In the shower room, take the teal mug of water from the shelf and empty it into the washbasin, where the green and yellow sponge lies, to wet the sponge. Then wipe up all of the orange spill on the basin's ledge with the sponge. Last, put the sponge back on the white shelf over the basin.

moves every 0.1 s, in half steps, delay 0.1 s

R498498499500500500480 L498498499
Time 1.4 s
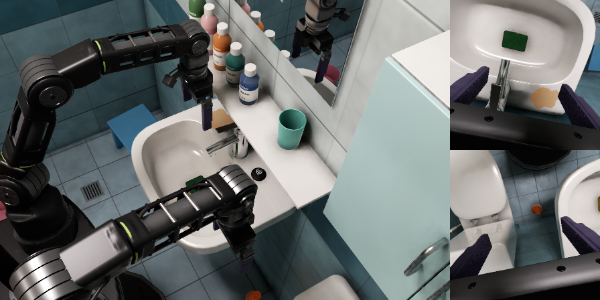C555 R505742351500600500451500587110e437661301 L481742451500600500451500587110e407669410

R499496504501500498500
R501494513503500495500
R507488526506502487500
R514482541509502479500
R518476555513502473500
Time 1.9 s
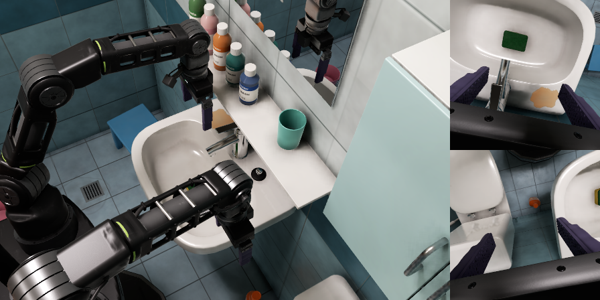C555 R507739356509600504452501588090e436661299 L481742451500600500451500587110e407669410

R523472566516502470500
R527468571517502468500
R526466573518502466500e475496512
R524466572518502466500
R524466572518502466500
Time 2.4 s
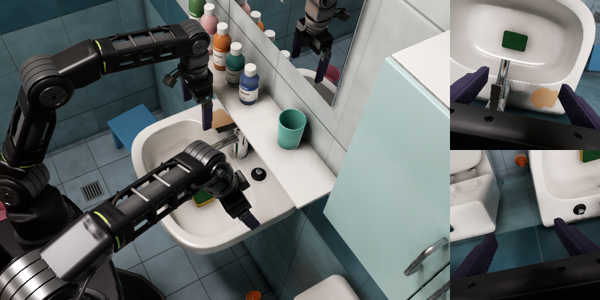C555 R515730378541589519454502589090e431660301 L481742451500600500451500587110e407669410

R526466573518502466500
R526464573519502465500
R524464572519502465500
R523462570518502466500
R523462570518502466500
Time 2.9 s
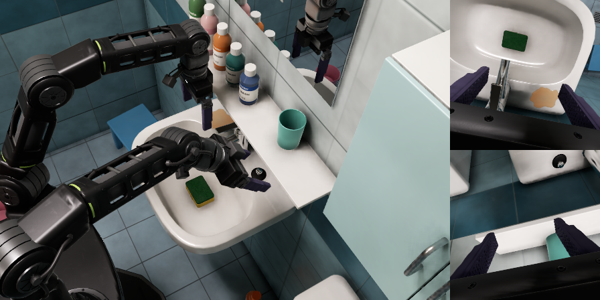C555 R522721398567568531457501590090e420660314 L481742451500600500451500587110e407669410

R523462570518502466500
R523466563517502468500
R519470554514502471500
R514476541512502479500
R508482527507500486500
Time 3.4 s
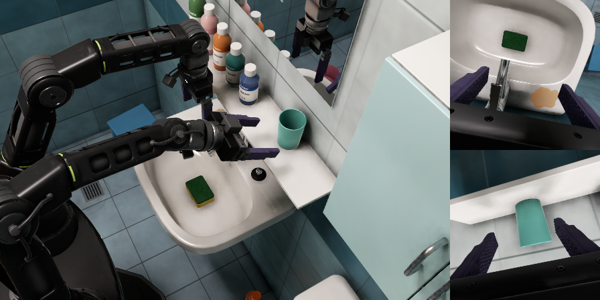C555 R527713413581545537459500591090e408666334 L481742451500600500451500587110e407669410

R506490513504500491500
R502496501
hold
hold
hold
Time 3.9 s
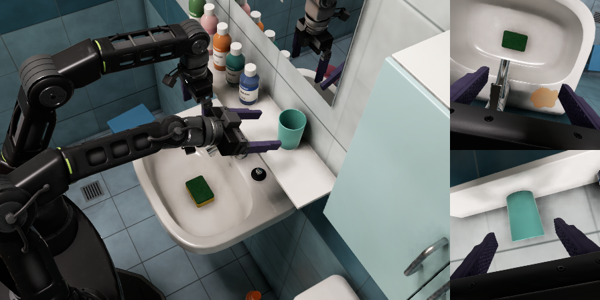C555 R527712414583542537459500591090e406668337 L481742451500600500451500587110e407669410

hold
hold
R499496494
hold
hold
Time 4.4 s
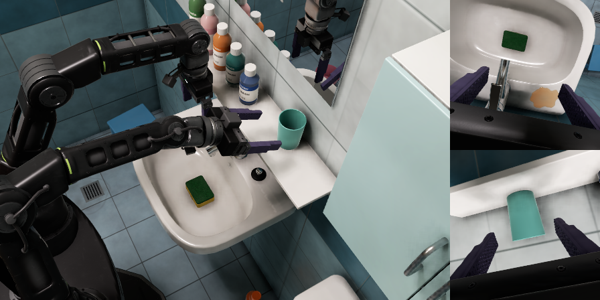C555 R527712414582543537459500591090e406668336 L481742451500600500451500587110e407669410

R498500499
R506502502
R516508506
R528516512
R539520517
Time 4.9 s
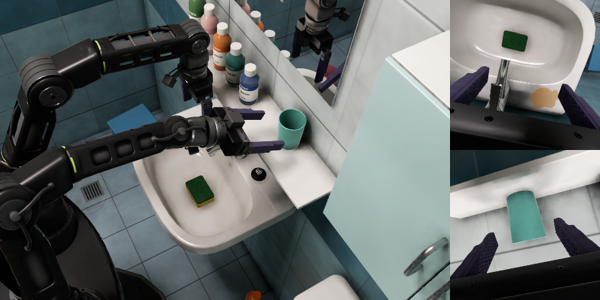C555 R531714416583543537459500591090e409669340 L481742451500600500451500587110e407669410

R546524521
R548526522
R541520518
R531514511503500499466
R520508506
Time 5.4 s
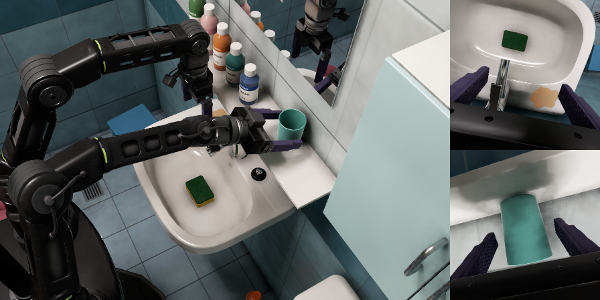C555 R544721422583542537459500591090e419673348 L481742451500600500451500587110e407669410

R509504504
hold
hold
R499498497
hold
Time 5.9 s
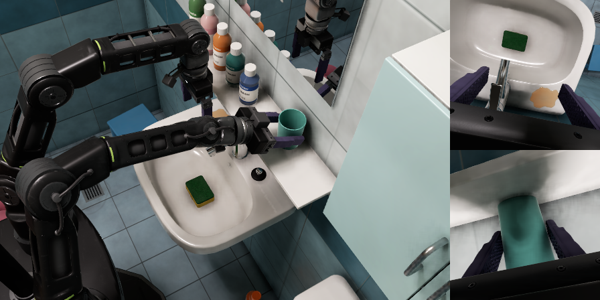C555 R544722422583542537459499591064e421673349 L481742451500600500451500587110e407669410

hold
hold
hold
R499498497498500499490e510494492
Re516490487
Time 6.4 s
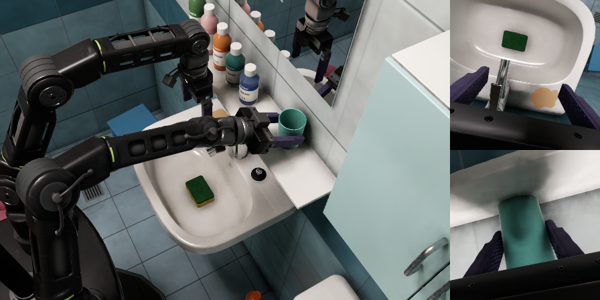C555 R545722422583542537459500591064e421673348 L481742451500600500451500587110e407669410

hold
Re514492486
Re521488480
Re523488479
Re523488479
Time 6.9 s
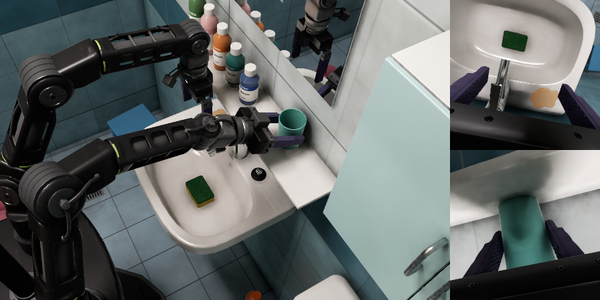C555 R545722422583542537459500591064e426670344 L481742451500600500451500587110e407669410

R495494497
R492488494
R479482491
R464482486500502500500
R443484477500504500500
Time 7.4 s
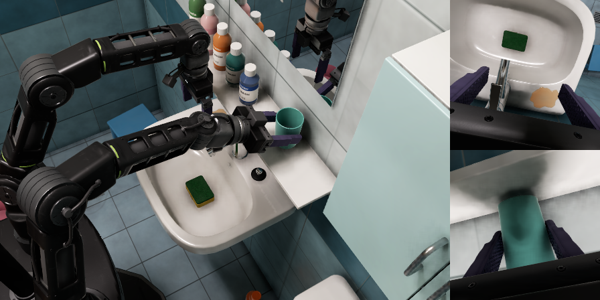C555 R540719421583542537459500591064e425667339 L481742451500600500451500587110e407669410

R425488472500506500500
R413494468500508500500
R410500466500508500500
R411514467497508501500
R418530472496508499500
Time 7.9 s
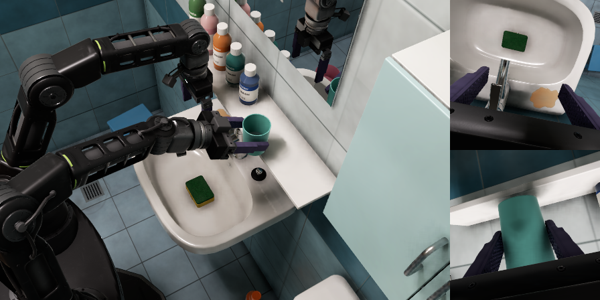C555 R517719413585542532464500593064e407665329 L481742451500600500451500587110e407669410

R429550477494508501500e455510492
R437566479492506502500e479506496
R445578482489506502500e496502502
R448584484487504501500e507502512
R451588487487504501500e510504521
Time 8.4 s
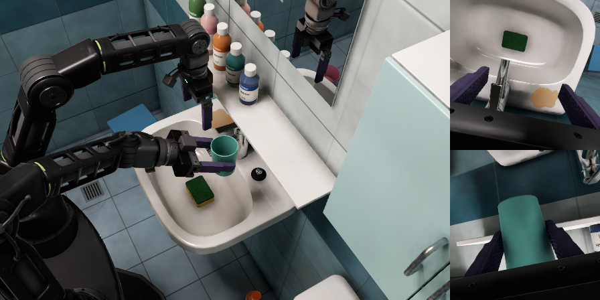C555 R501737408586545524470508595064e401667329 L481742451500600500451500587110e407669410

R453588491487502501500e509508530
R462590496484498502500e508514542
R470594502482496502500e509522552
R477596509479494503500e508530560
R483596515476490503500e499540567
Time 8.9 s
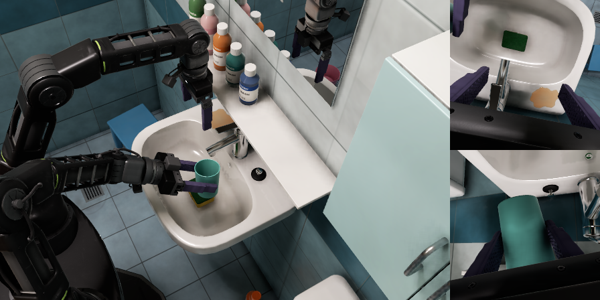C555 R491763408586549517468524592064e402672342 L481742451500600500451500587110e407669410

R487598516476488503500e486550568
R487596516476488503500
R488586514479490503500
R492572509483492501500
R494550506487494501500
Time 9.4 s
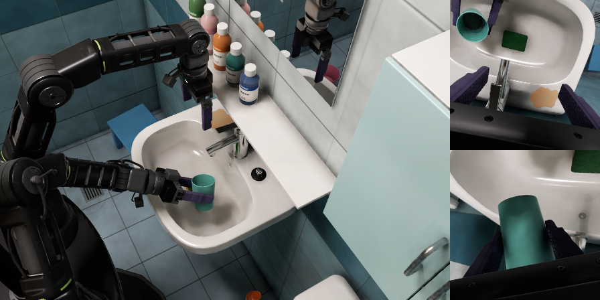C555 R488790413583553514459543581064e400687359 L481742452500600500451500587110e407669410

R493530503492496502500
R496514499
R498502499
hold
hold
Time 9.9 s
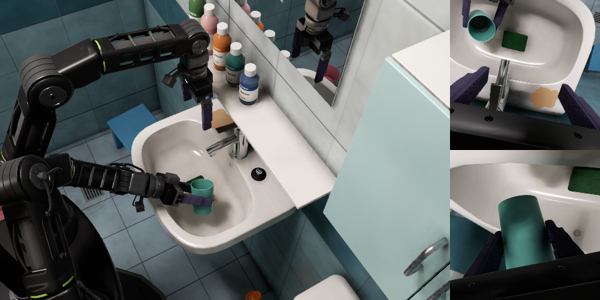C555 R488793413583555513458545579064e401689362 L481742451500600500451500587110e407669410

hold
hold
R498500499497498501500
R498502499493494500500
R500506500486490500500
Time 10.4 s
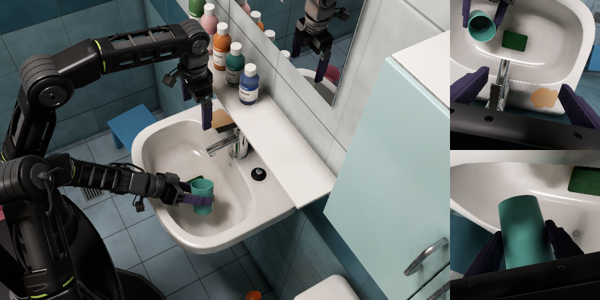C555 R488793413582555513456547577064e401689362 L481742451500600500451500587110e407669410

R501510498478486500500
R502510501474482499500
R504510505472480498500
R506510506471478497500
R506508509469478496500
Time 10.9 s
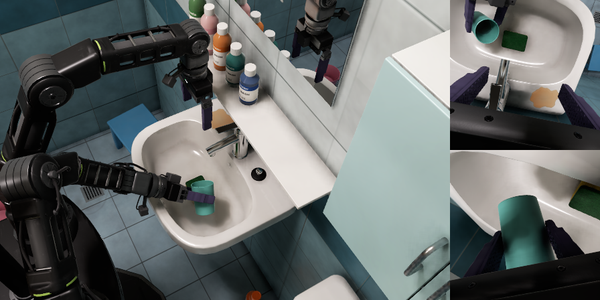C555 R489796415581557513446564554064e406689363 L481742451500600500451500587110e407669410

R505504511470480494500
R507504512470480494500
R506504513472478496500
R506502513474480495500
R506500509474482495500
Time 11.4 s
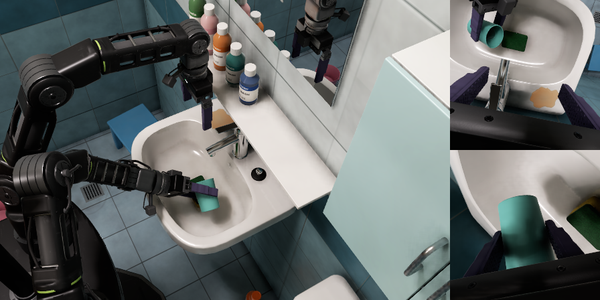C555 R491798419581557513441579520064e410691366 L481742451500600500451500587110e407669410

R507500507474482495500
R506502509476482496500
R504502508476482496500
R504502508476482496500
R504500508476482496500
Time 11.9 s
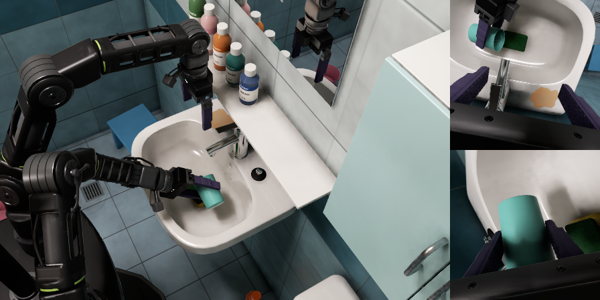C555 R492799421581557513443582493064e414692367 L481742451500600500451500587110e407669410

R503500509476482496500
R503500509476484496500
R503498509476484496500
R501496510476482496500
R501496510476482496500
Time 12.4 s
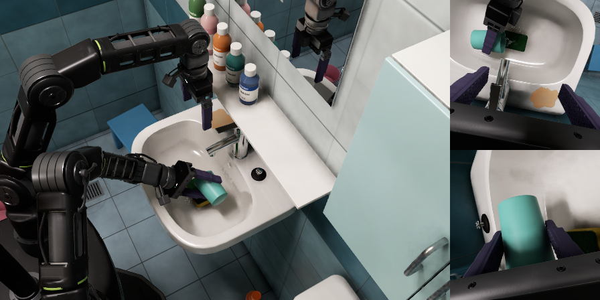C555 R493799425581558513450578462064e418692368 L481742451500600500451500587110e407669410

R499496512474482495500
R499496512474482495500
R501494510477482494500
R499496512477482494500
R498496511476484496500
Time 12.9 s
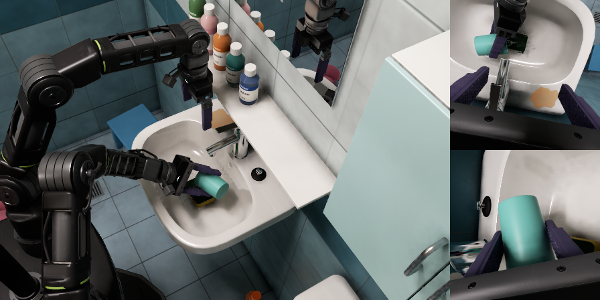C555 R493799428581557513461569439064e420693369 L481742451500600500451500587110e407669410

R499496509478486497500
R499496509482486498500
R498498506488490497500
R499498502494494498500
hold
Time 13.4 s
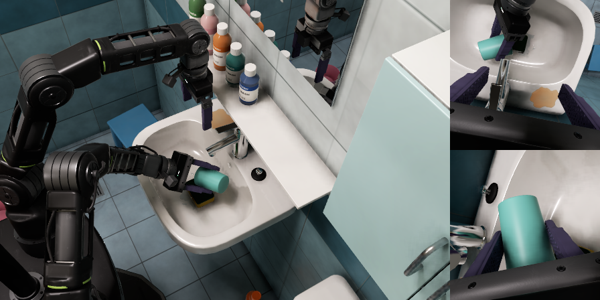C555 R493798431581557513470560425064e422694370 L481742451500600500451500587110e407669410

R499498497498500499500
hold
R498498499500500500500
hold
hold
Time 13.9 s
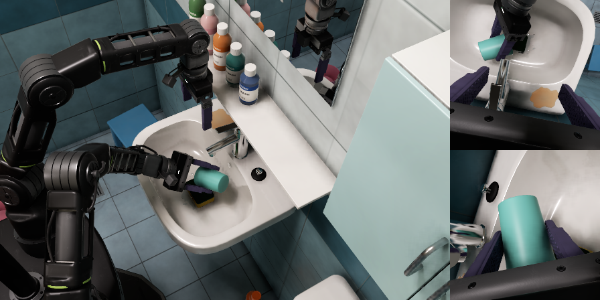C555 R493798431581557513470559425064e422694370 L481742451500600500451500587110e407669410

hold
hold
hold
hold
hold
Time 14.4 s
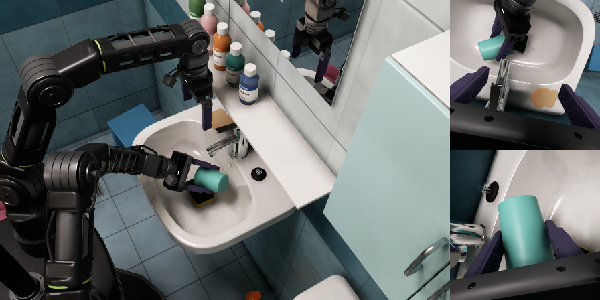C555 R493798431581557513470559425064e422694370 L481742451500600500451500587110e407669410

hold
hold
hold
hold
hold
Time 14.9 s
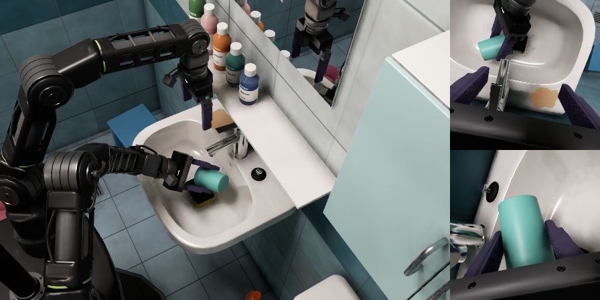C555 R493798431581557513470559425064e422694370 L481742451500600500451500587110e407669410

hold
hold
hold
hold
hold
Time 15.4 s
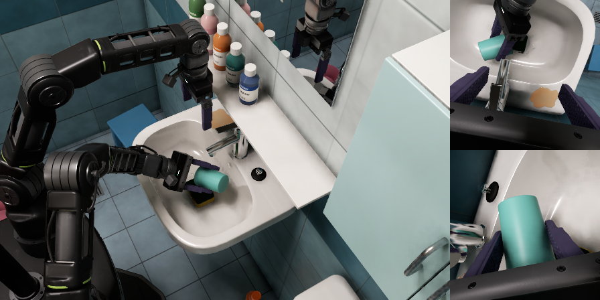C555 R493798431581557513470559425064e422694370 L481742451500600500451500587110e407669410

hold
hold
hold
hold
hold
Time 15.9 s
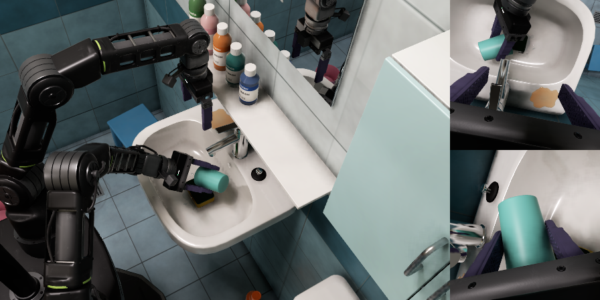C555 R493798431581557513470559425064e422694370 L481742451500600500451500587110e407669410

hold
hold
hold
hold
R500496493504502501500
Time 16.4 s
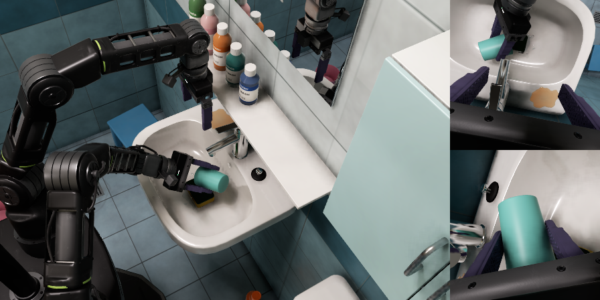C555 R493798431581557513470559425064e422694370 L481742451500600500451500587110e407669410

R499494487509506501500
R497490479513510502500
R497486472521514502500
R496482466527518503500
R496480463529520503500
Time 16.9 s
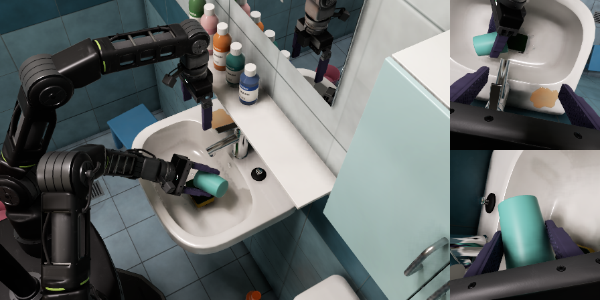C555 R493795425581557514462570439064e419690366 L481742451500600500451500587110e407669410

R497476462529522503500
R497468464531522504500
R498456470532522502500
R499448473531520501500
R499442476531520501500
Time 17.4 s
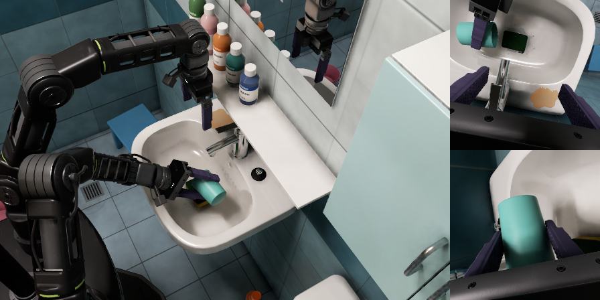C555 R492786417582555514451582471064e415682359 L481742451500600500451500587110e407669410

R500436478532520502500 L499500497500500500480
R502434479532520502500 L499502497501504498500
R500436478532520502500 L498508496501508496500
R500436478531522501500 L498516496500514493500
R499436480531520501500 L498526496500520493500
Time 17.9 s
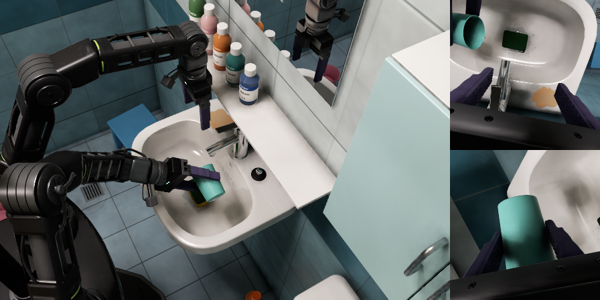C555 R492768411584552515446584507064e415672346 L481744451503600500457501590090e405668411

R500436478532520499500 L498536496499526490500
R503436478533520501500 L496542495500532486500
R505434482532520502500 L496542495500534486500
R510432485532518502500 L496542495500534486500
R520430492533516501500 L496544495500534486500
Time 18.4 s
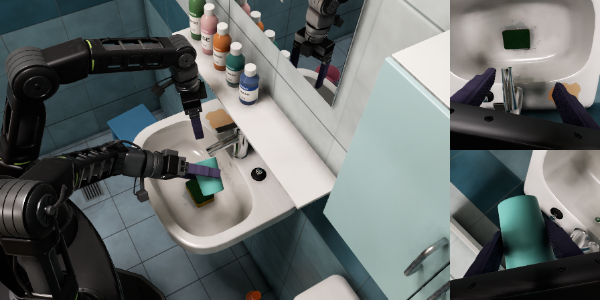C555 R493750407586549515449575542064e417665332 L480756451514599497485505599090e399667414

R530426498535512502500 L496544495500534486500
R537422506537510503500e517486456 L496542495500532486500
R544420510537508503500e519488460 L496542492500532486500
R547420509537508503500e523490465 L494542494500534486500
R549422509537508503500e524494468 L497544493500534486500
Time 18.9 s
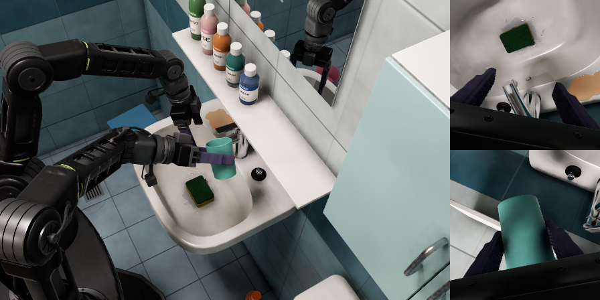C555 R504729409586546523453554570064e423661320 L479769450525596490519505598090e395667419

R556432513537508506500e522498481 L496544492500534486500
R563444518536508507500 L494542494500534486500
R574462523536508507500 L494544494499532487500
R583480527535506509500 L496548492499534487500
R589494528534506511500 L498552489496534488500
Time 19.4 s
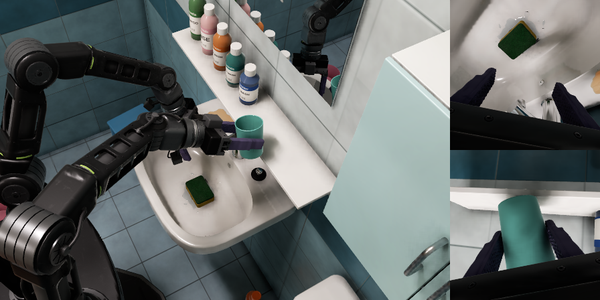C555 R524717415585543531456523587064e429661322 L479782448532593480550501587090e397671425

R588502527531504511500 L497556486493534488500
R574508526526504508500 L498562484492534490500
R559512520520502506500 L499564483491534489500
R538516516512500503500 L498566482491534489500
R522518510 L497564483492532490500
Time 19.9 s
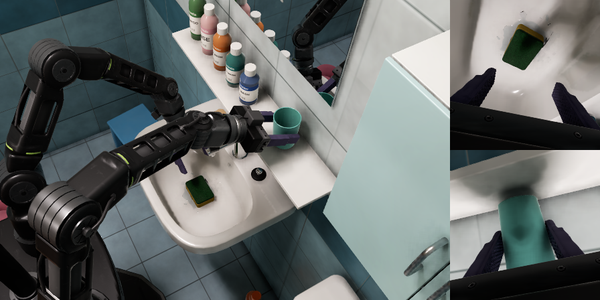C555 R543719421583542537459501591064e435666332 L479800444532587462575501566090e405682437

R511514505502500501500 L498558484491530492500e534550532
R506508502 L497548486493526493500
R501504498500500500500 L498534489496518495500
L500520493498510496500
L499508497
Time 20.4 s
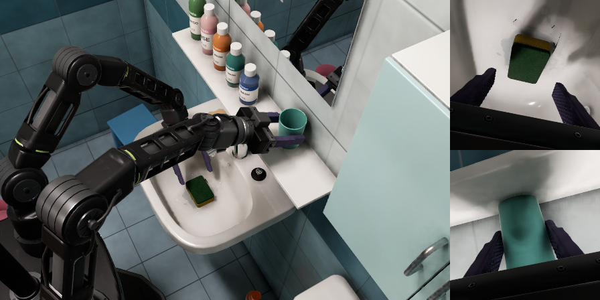C555 R545722422583542537459500591064e436667335 L478812441527583451587500549090e411693444

hold
L499498497
hold
hold
hold
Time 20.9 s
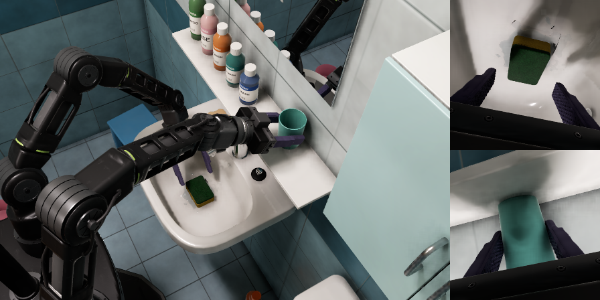C555 R545722422583542537459500591064e436667335 L478812441527583451587500549090e411693444

L499498497
L498496496
hold
hold
hold
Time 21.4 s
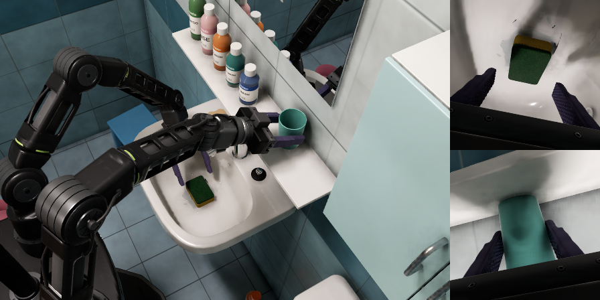C555 R545722422583542537459500591064e436667335 L478812441527583451587500549090e411693444

R499500497500500500528 L503508495
L504520491
L507536486
R498498496 L511546481
R490494493 L509548482
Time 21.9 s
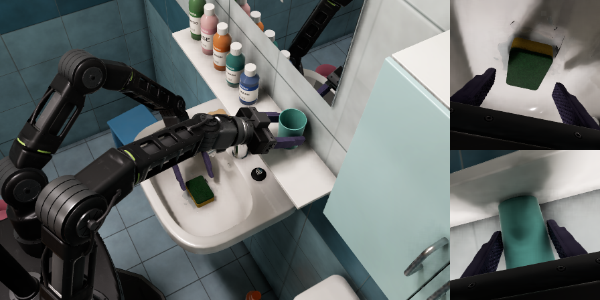C555 R545722422583542537459500591078e436667335 L480819438527583451587500549090e414697445

R481488489 L507540486500500500460
R463480483 L505526489500500500460
R450472474 L503512492500500500460
R441468470 L501504496501500498460
R441470470 L498500499501500498468
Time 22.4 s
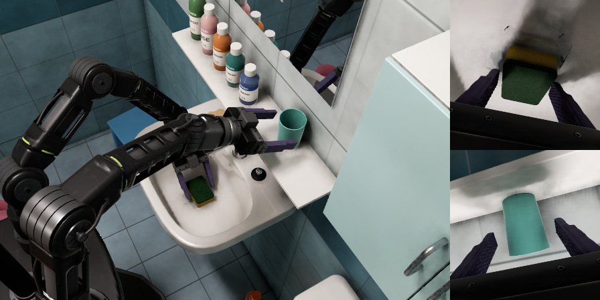C555 R534716418583542538459500591092e432662325 L481826436527583451588500548070e417702447

R455478477
R474486485
R488494492
L501500498502500501496
hold
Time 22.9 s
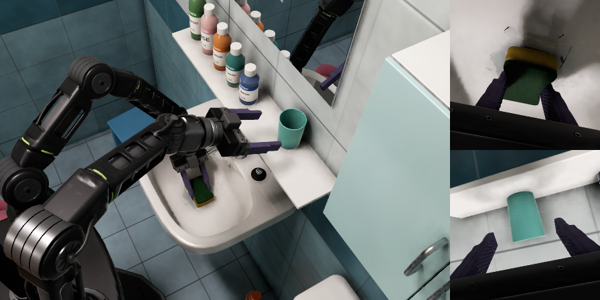C555 R527713415583542537459500591092e431661318 L481826436527583451588500548048e417702447

L498498499500500500500
L498498499
hold
hold
R498500492499500502500 L498492499
